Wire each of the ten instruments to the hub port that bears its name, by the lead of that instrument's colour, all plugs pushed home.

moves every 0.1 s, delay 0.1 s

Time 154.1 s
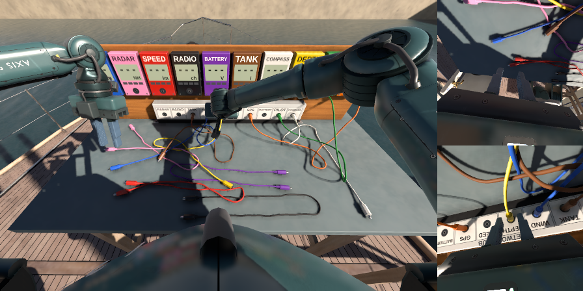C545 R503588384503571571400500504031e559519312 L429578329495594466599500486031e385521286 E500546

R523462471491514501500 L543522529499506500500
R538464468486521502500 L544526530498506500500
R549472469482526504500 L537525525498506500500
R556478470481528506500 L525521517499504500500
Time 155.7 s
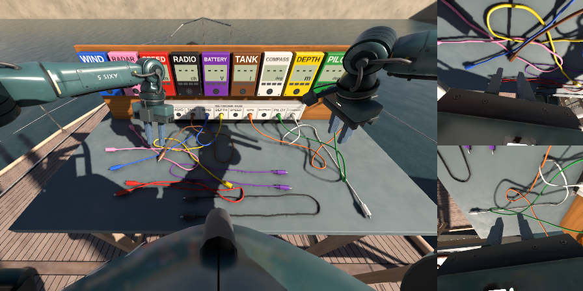C545 R584572328529596502494500600031e619510274 L448591341491593463597500476031e405527304 E500546

R515508489500509495500
R506505496
R502502499499502499500
hold
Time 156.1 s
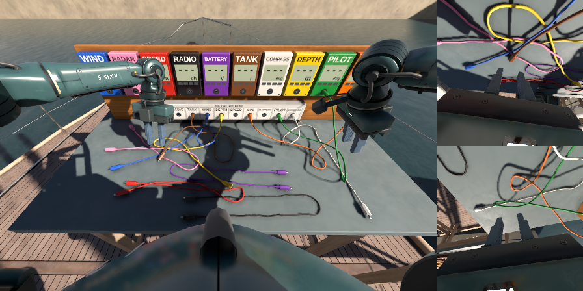C545 R588575325533594499502500600031e620512272 L448591341491593463597500476031e405527304 E500546

R500500500500500500500
hold
hold
L503510500499506501497
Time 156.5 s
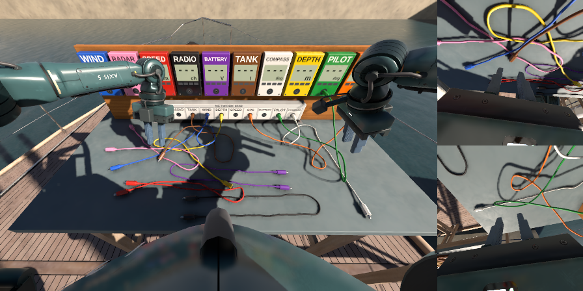C545 R588575325533594499502500600031e620512272 L448591341491593464597500476031e405527304 E500546

L505519501498512501500
L506525501497514501500
L505525501497511501500
L503523500498507501500
